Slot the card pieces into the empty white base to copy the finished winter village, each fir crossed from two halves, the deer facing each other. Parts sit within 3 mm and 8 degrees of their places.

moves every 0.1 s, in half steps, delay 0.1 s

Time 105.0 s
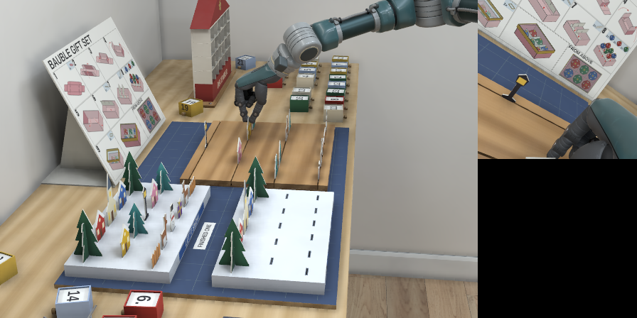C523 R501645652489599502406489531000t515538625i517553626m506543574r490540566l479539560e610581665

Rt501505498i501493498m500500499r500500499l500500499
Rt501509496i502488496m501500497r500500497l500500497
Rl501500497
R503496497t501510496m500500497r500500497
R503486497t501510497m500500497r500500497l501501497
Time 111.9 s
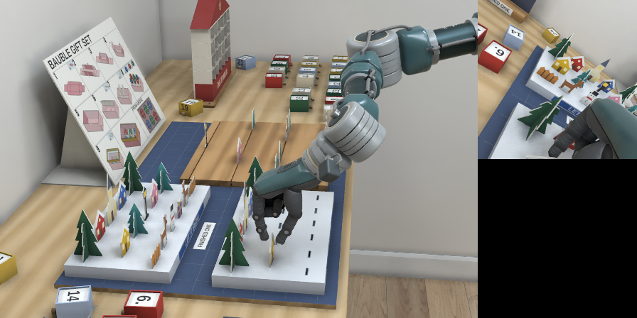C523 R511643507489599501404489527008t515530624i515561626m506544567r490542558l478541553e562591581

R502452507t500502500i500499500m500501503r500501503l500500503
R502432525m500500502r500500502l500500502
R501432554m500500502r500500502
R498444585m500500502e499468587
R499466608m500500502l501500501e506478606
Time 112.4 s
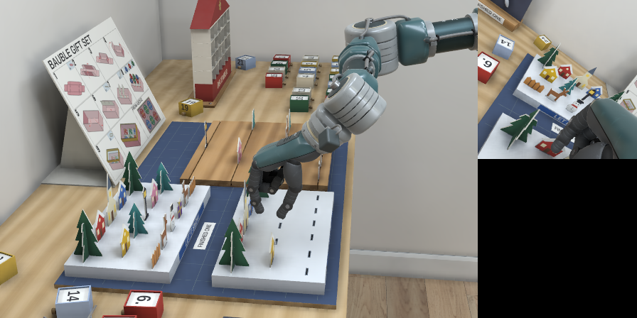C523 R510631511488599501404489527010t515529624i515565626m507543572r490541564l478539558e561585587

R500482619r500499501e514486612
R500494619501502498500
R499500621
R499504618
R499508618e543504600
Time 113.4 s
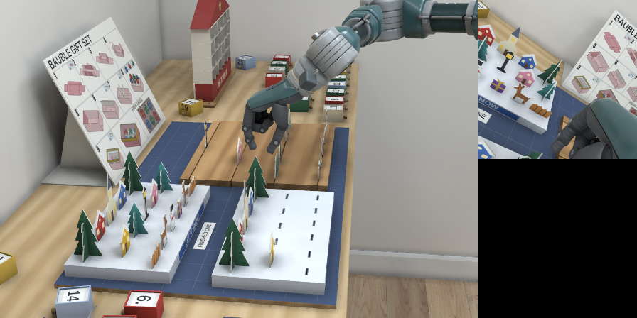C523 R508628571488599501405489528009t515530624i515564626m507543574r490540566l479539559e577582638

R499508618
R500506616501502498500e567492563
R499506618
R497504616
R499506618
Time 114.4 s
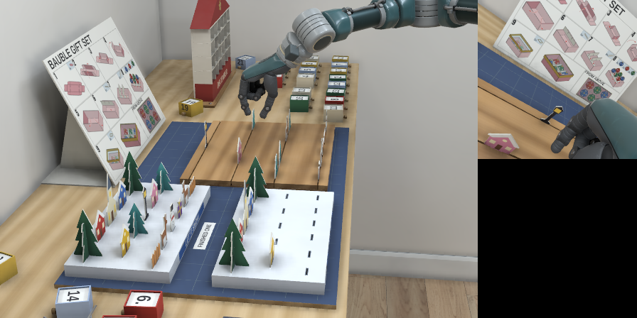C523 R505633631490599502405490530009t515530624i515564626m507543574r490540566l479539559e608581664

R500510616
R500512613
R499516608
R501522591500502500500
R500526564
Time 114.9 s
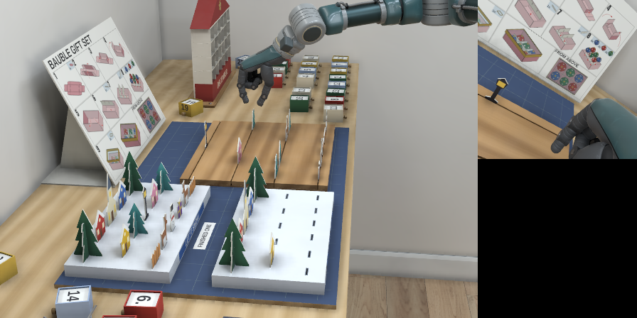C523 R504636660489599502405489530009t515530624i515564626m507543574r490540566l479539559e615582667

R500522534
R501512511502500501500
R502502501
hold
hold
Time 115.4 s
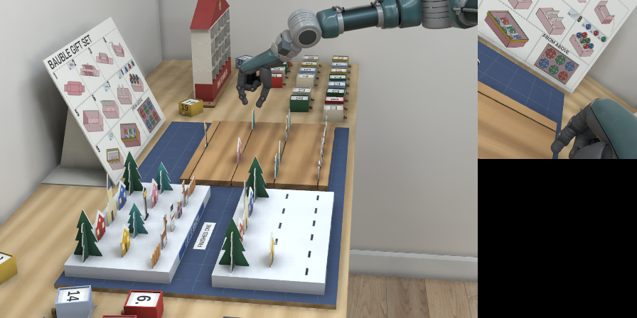C523 R504640670489599502405489531009t515530624i515564626m507543574r490540566l479539559e616583667

hold
hold
R502498494e493494499
hold
R502496494
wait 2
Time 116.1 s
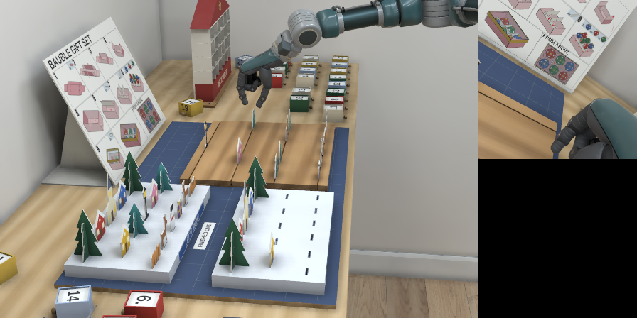C523 R504640669489599502405489531009t515530624i515564626m507543574r490540566l479539559e615582667

hold
R503514497t500505500i501494500
R503528497
R503532497t500505500i501494500
R503522497t500505500i500494500
R503510497t500505500i500494500
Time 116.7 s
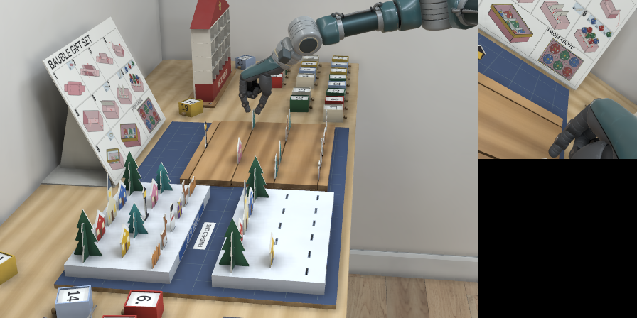C523 R504645669489599502405489531001t515535625i516558626m507543574r490540566l479539559e615584667

R503504497t500505500i501494500
R501500498t500505500i501495500
Rt500503499
Rt500505498i501493498m500500499r500500499
Rt500509496i501490496m500500497r500500497l500500497
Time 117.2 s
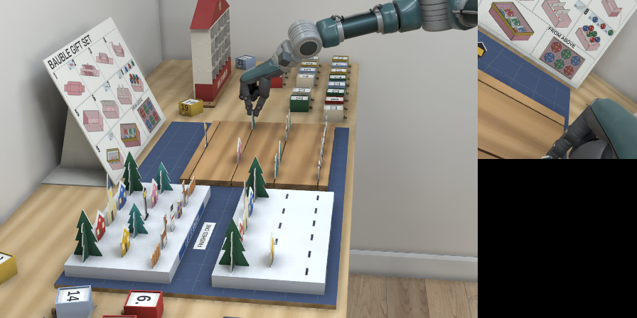C523 R504647669489599502405489531000t515539625i517552626m507543574r490540566l479539559e615584667

Rt501511496
Rt501512496i501490496m500500497r500500497l501500497
R503496497m500500497r500500497l501501498
R503486497m500500497l501501498
R503470497t502510497i502489496m500500497r500500497l500500498
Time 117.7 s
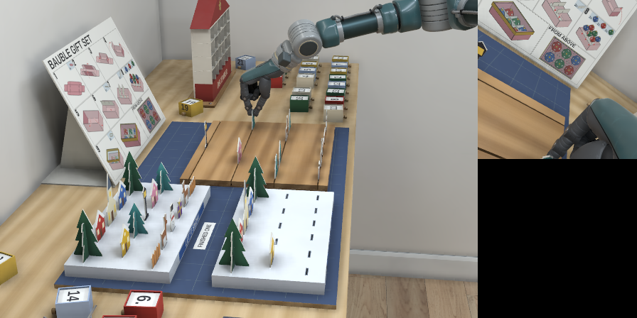C523 R504647669489599502405489531000t515540624i516552626m507543569r490540561l479540555e615584667

R503456481m500500497l500500498
R504446453m500500497r500501497l500500498
R504446422
R505458399m500501497r500501498l500501498
R507472385e480494493
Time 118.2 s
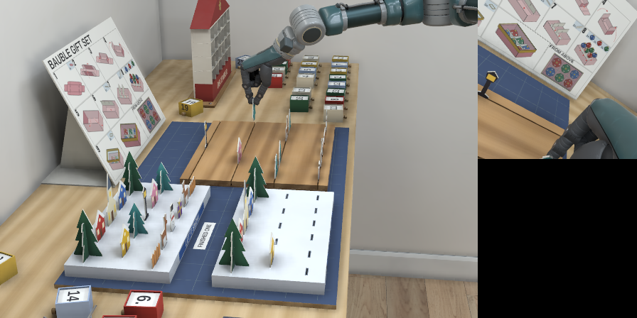C523 R505636659489599502406489531000t515540624i517552626m507544565r490541558l479540553e616582667

R507482379e472496489
R507486379m500501499r500501499l500501499e465496486
R505492380e462502483
R505492380e453500478
R507494379r499502499
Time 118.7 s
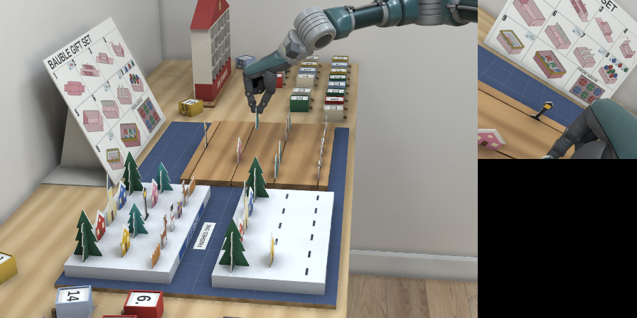C523 R506632630489599502406488531000t515540624i517552626m507545563r490542556l478542551e609581664

R507492379
R507492379
R507494382
R508494380e435504449
R507492379e435498447
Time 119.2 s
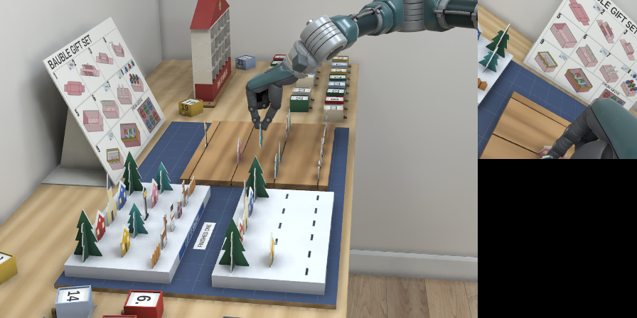C523 R508630600489599502406489531000t515540624i517552626m507545563r490543555l478542551e595582656

R507492379
R505494380
R505492380
R507492379e437498417
R508492380e443496413
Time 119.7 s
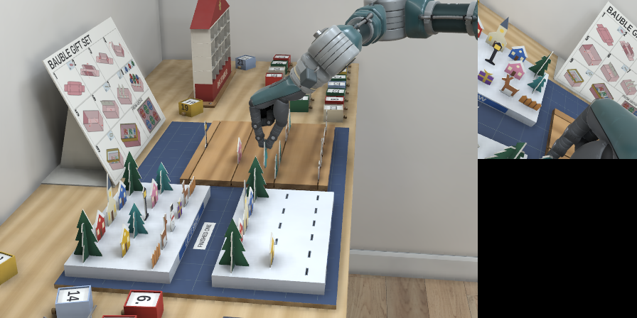C523 R510629570489599502405489531000t515540624i517552626m507545563r490543555l478542551e578583639

R507492382e448498410
R507498382e453506404
R505504380e459506401
R507510379e466508399
R507524387e474516401
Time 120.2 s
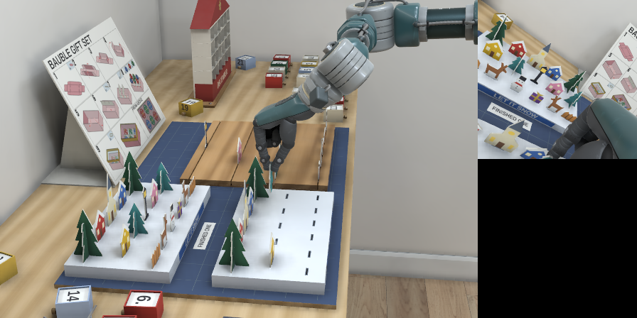C523 R512628541489599502405489531000t515540624i517552626m507545563r490543555l478542551e566583616

R505538402e484522412
R505550427
R504550459
R503538484
R503518497
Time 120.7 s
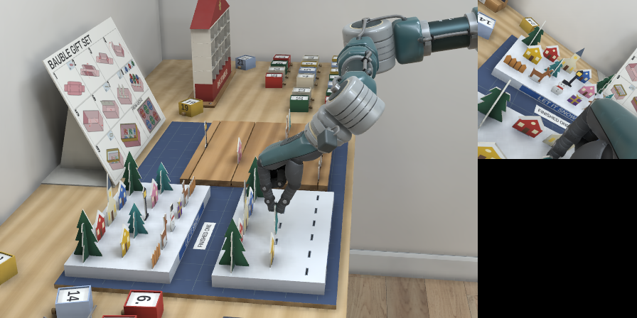C523 R513639522490599502405489531000t515540624i517552626m507545563r490543555l478542551e562588596

hold
hold
R500498500
hold
R501502498502498501500
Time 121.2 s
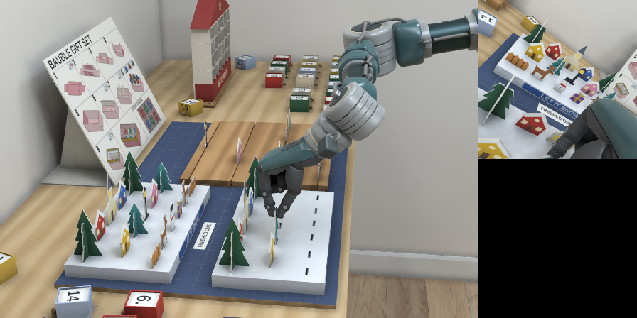C523 R513640522489599502405489531000t515540624i517552626m507545563r490543555l478542551e562590596

R504506498500496503500t503511496i502490496
R504508498
R503508500
R501510498
R503514497
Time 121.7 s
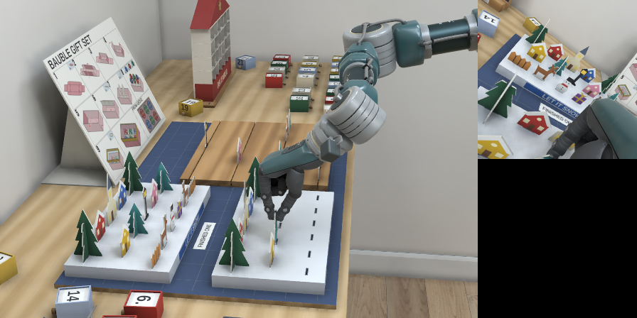C523 R513642522488599502405488529000t516541624i517552626m507545563r490543555l478542551e562591596

R503514497
R501512498
R501508498
hold
hold
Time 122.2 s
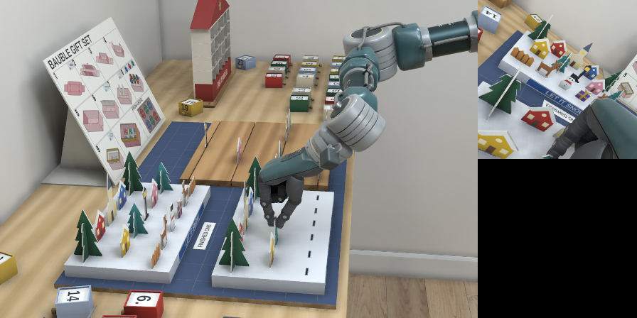C523 R513645522488599502405488529000t516541624i517552626m507545563r490543555l478542551e563592596

hold
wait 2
R502498501
hold
hold
R501500498
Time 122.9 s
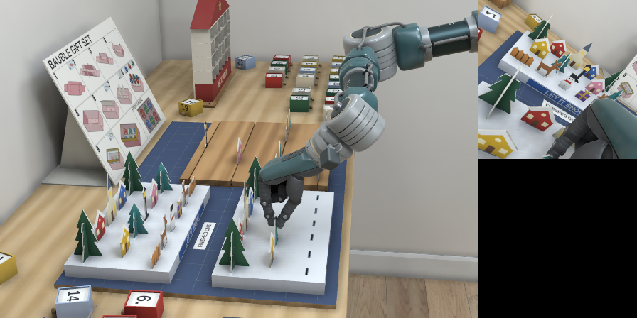C523 R513644522488599502405488529000t516541624i517552626m507545563r490543555l478542551e563592596

hold
hold
Rt501505498i500494498
R503498500t500501500i500499500
Rt500499500i500501500
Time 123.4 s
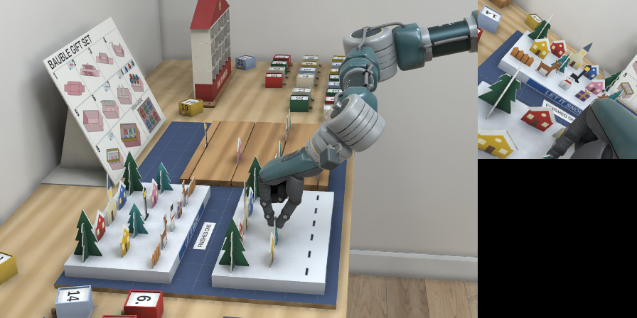C523 R513645522488599501405488529000t516540624i517553626m507545563r490543555l478542551e563593596

R501498498t500499500i500502500
R501498498t500498500
Rt500497500i500503500
Rt500492500i499509500m500499504r500498504l500499503
Ri499509500
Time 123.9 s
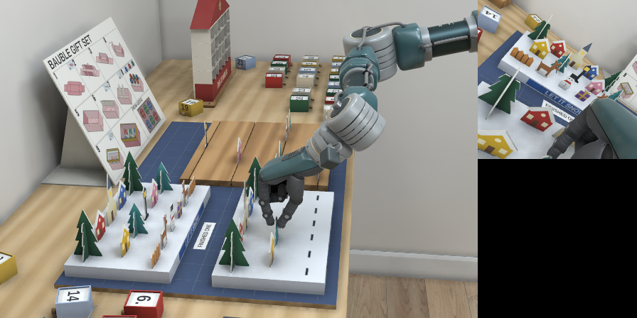C523 R513644522488599502405488529000t516537624i517556626m507545563r490543556l478542551e563592596

R501492498t500494500m500499507r500498507l501498506
R501474498i499503500m500500505r500500504l501499503e496482499
R504464514m500501504r500500504l501498503e497476516
R509466548m500500502l501499503e504478548
R512476584m499500502r500500502e513486580
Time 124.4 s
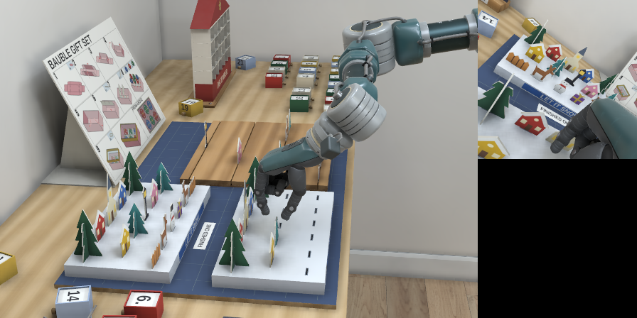C523 R513640524488599502405488529010t515530624i515564626m507545571r490541563l478539557e562590597

R514486607r500500502e523490602
R514494615m500500502l500500501e532494607
R514496618r500499501e541492609
R514496618501502498500
R516498617m500499501
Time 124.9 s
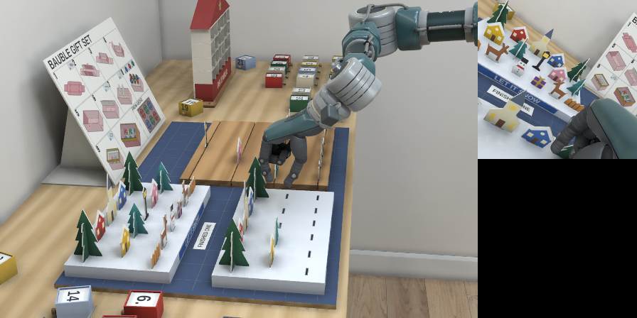C523 R516637552488599501405488529010t515529624i515564626m506544573r490540566l479539559e568587622

R516498617
R516500617e571492595
R514498615e575486588
R514498615e580484582
R514498615e585490576
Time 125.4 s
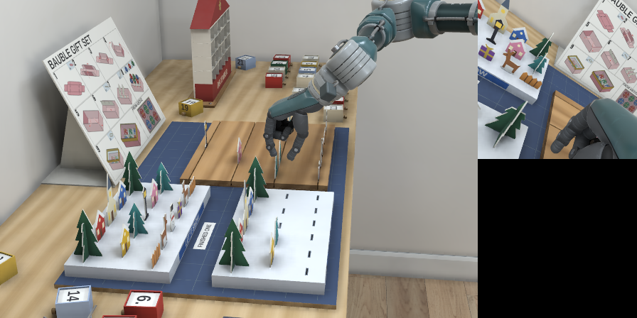C523 R518637581488599502405488530009t515529624i515564626m506543574r490540566l479539559e584585646

R516500617e587490567
R516500617e590486561
R514498618
R514498615
R514498615498502499500
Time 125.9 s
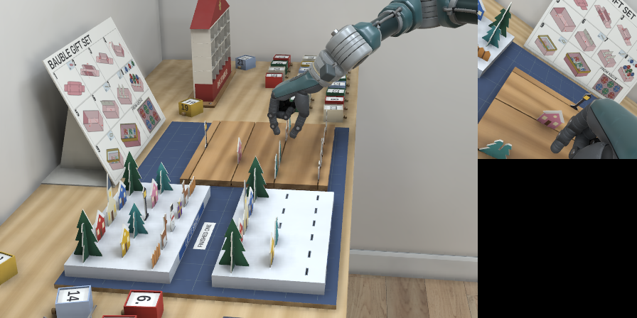C523 R521637611488599502405488530009t515529624i515564626m506543574r490540566l479539559e606582663

R514498615
R514498618
R516498617
R516498617
R514500612
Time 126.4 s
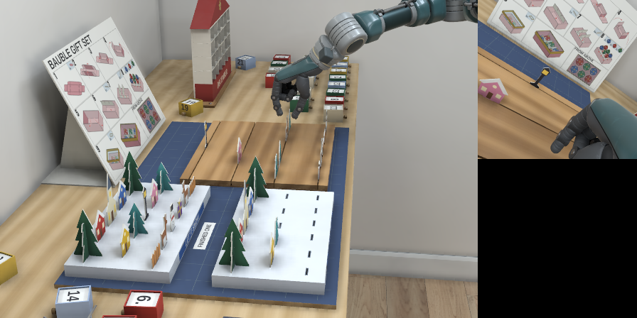C523 R524637641489599502405489530009t515529624i515564626m506543574r490540566l479539559e626580670

R512504608
R513506593
R511508570
R506508542
R503506518
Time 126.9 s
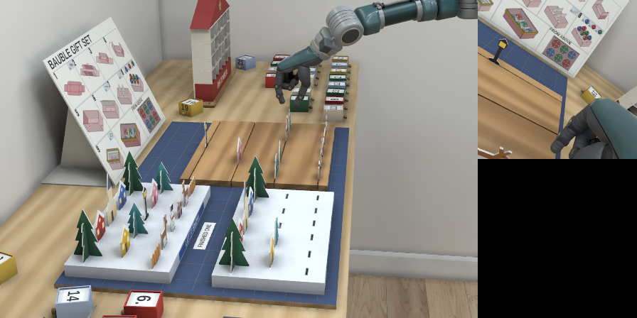C523 R526638665489599502405489530009t515529624i515564626m506543574r490540566l479539559e636579672

hold
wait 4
R501498496
hold
hold
hold
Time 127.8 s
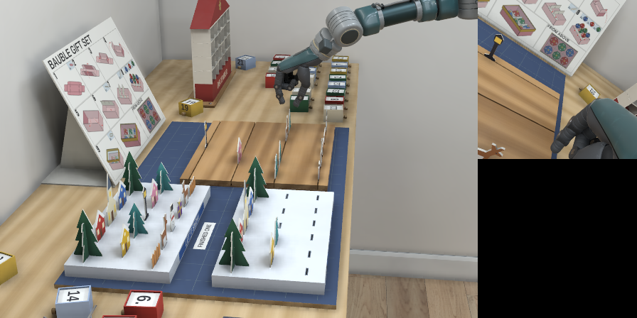C523 R526639666489599502405489531009t515529624i515564626m506543574r490540566l479539559e637579672

R503512497t499505500i500494500
R502526494e494500500
R502530494t500505500i501493500e494496500
R501518496t500504500i501493500e496500499
R503510500t500504500i501493500
Rt500504500i501494499
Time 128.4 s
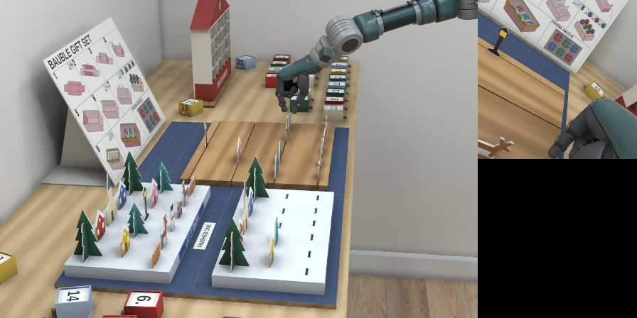C523 R526644665489599502405489530000t515535624i516557626m506543574r490540566l479539559e635579672

R501500498t500505500
Rt500501499i500498499
Rt501506498i501495499m500500499r500500499l500500499
Rt501510496i501491497m500500497r500500497l501500497
Rt502512496
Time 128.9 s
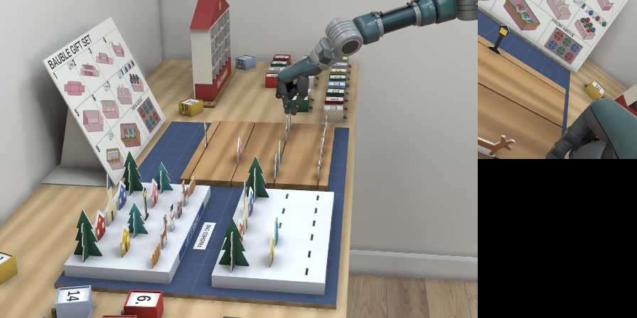C523 R526645666489599502405489531000t515537624i517550625m506543574r490540566l478539559e635579672

Ri502490496m500500497r500500497l501501497
R503496497m500500497r500500497l501501497
R503486497m500500497
R501470498m500500497r500500497l500500498
R501448493
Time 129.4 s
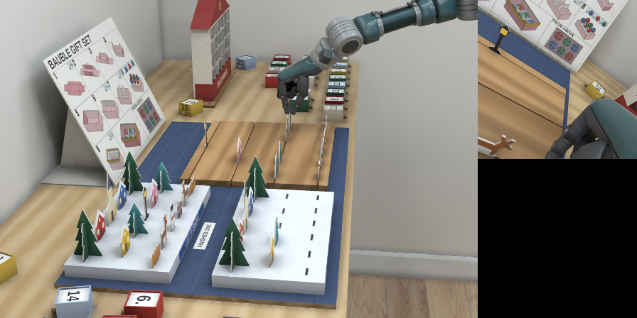C523 R526644666489599502405489530000t515538624i518550625m506543569r490540561l479540555e636579672

R502426483500496500500m500500497r500501497l500500498
R497414461500488500500
R495414435500480500500m500500497r500501498l500501498
R491430410500472500500
R489450393500468500500
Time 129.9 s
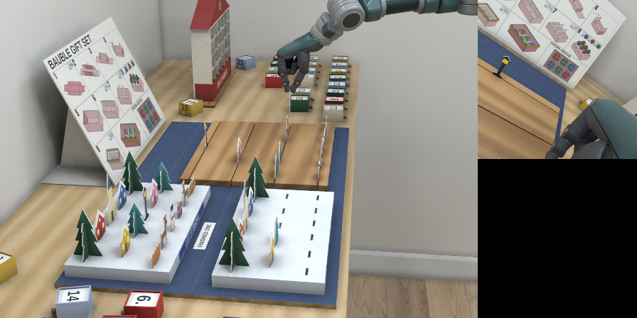C523 R526627659489599501404489524000t515539624i518550625m506543565r490541557l479540552e637577672

R489472385500464500500t502510497m500501499r500501499l500501499e467492498
R488484382500464500500e461494496
R488494382500464500500e456498493
R490500380500462500500m500501499r499502499e450502491
R488502382500462500500e448502487
